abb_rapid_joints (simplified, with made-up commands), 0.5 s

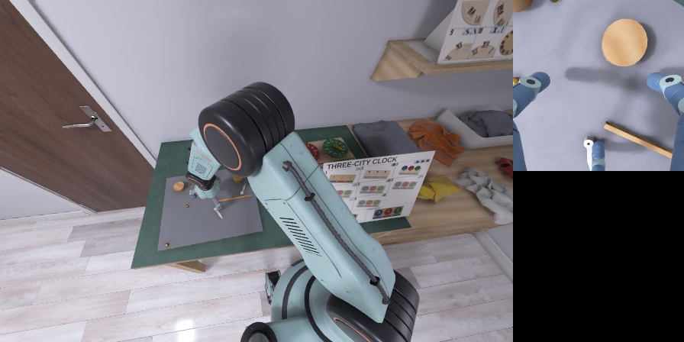R joints -42 43 104 -19 18 150, 407 361 38, 19 10 -98, 0 -99 -10, 120, tips 0 -68 146, 59 34 146, -59 34 147. Torso joints 313. Base. Head -7 56. Camera 40 201 733, 56 -7 -83, -13 -99 0
MoveAbsJ [-41.8,43.5,104.0,-19.4,17.8,149.6], v10, fine, tool0;
g_MoveTo 120.4;
Set_thumb [0.0,-68.3,146.4];
Set_index [58.7,34.2,146.2];
Set_middle [-59.3,33.8,146.5];
Set_torso [312.8];
Set_base [0.0,0.0,0.0];
Set_head [-7.3,55.7];

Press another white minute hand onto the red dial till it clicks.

MoveAbsJ [-41.3,41.5,104.6,-18.0,19.1,148.4], v40, fine, tool0;
g_MoveTo 120.2;
Set_thumb [0.0,-68.4,146.1];
Set_index [58.7,34.3,146.1];
Set_middle [-58.7,33.8,146.6];
Set_base [0.1,0.0,0.0];
